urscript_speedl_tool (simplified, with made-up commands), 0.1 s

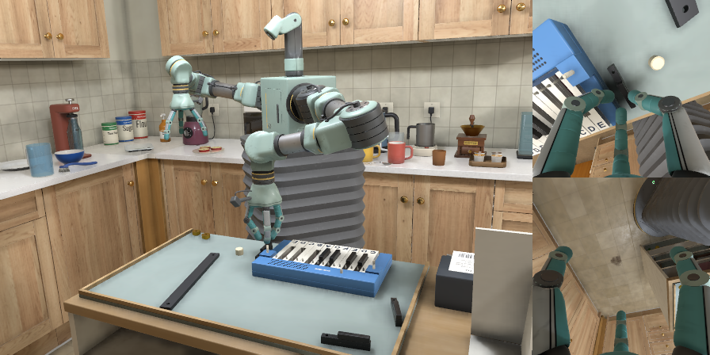R -318 228 1728, 0 100 0, 32 0 -95, 142, tips 0 -82 147, 71 41 147, -71 41 147. L -20 440 1166, 0 100 0, -92 0 40, 24, tips 0 20 147, 17 -10 146, -17 -10 146. Base. Camera 505, -1 23 97, 100 4 0

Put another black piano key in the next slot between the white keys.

right: speedl(in_tool([0.000, 0.000, 0.000, 0.00, 0.00, 0.00]), a=5)
right: rq_move(0)
right: set_thumb([0.000, 0.000, 0.000])
right: set_index([0.000, 0.000, 0.000])
right: set_middle([0.000, 0.000, 0.000])
left: speedl(in_tool([-0.002, -0.006, 0.053, 0.00, -0.01, 0.09]), a=5)
left: rq_move(212)
left: set_thumb([0.000, 0.000, 0.000])
left: set_index([0.000, 0.000, 0.000])
left: set_middle([0.000, 0.000, 0.000])
set_base([0.000, 0.000, 0.00])
